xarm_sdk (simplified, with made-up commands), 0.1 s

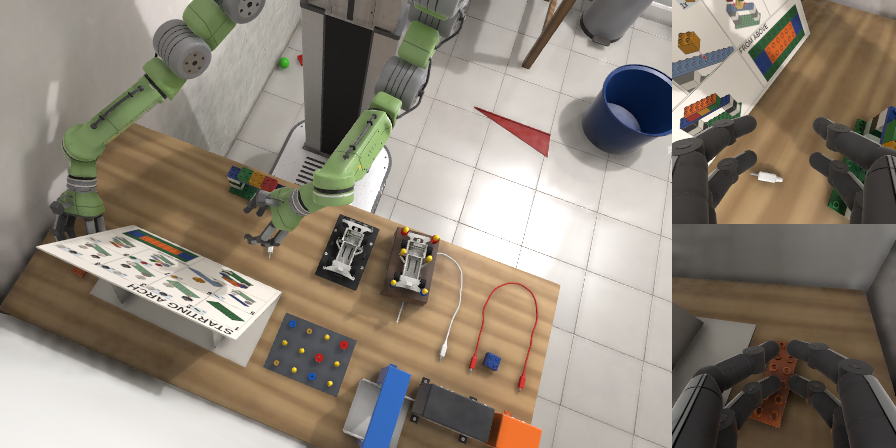R 708 -387 47, 80 13 -59, 16 -99 0, 6, tips 18 -11 147, 18 11 147, -18 11 147, -18 -11 147. L 513 -8 121, 31 -62 -72, -89 -45 0, 50, tips 18 33 147, 18 -33 147, -18 -34 147, -18 33 146. Base. Camera 784 248 1088, -33 -8 -94, -36 93 5
right.set_servo_cartesian([708.5, -386.9, 47.0, -179.8, -53.8, 9.0])
right.set_gripper_position(37)
right.move_thumb(18.4, -11.0, 146.6)
right.move_index(18.4, 10.6, 146.5)
right.move_middle(-18.4, 10.8, 146.8)
right.move_ring(-18.4, -11.1, 146.9)
left.set_servo_cartesian([513.4, -7.9, 121.1, -179.9, -44.0, -63.2])
left.set_gripper_position(336)
left.move_thumb(18.3, 33.2, 146.9)
left.move_index(18.4, -32.6, 146.7)
left.move_middle(-18.4, -33.6, 146.9)
left.move_ring(-18.4, 32.7, 146.2)
base.move(0.0, 0.0, 0.0)

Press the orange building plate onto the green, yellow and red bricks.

right.set_servo_cartesian([709.4, -387.2, 37.1, -179.8, -53.8, 9.0])
right.set_gripper_position(40)
right.move_thumb(18.4, -11.0, 146.8)
right.move_index(18.4, 10.9, 146.6)
right.move_middle(-18.4, 10.5, 147.0)
right.move_ring(-18.4, -11.5, 147.0)
left.set_servo_cartesian([513.2, -7.9, 121.0, -180.0, -44.0, -63.3])
left.set_gripper_position(337)
left.move_thumb(18.3, 33.4, 146.9)
left.move_index(18.4, -33.1, 146.7)
left.move_middle(-18.4, -33.4, 146.9)
left.move_ring(-18.4, 32.9, 146.2)
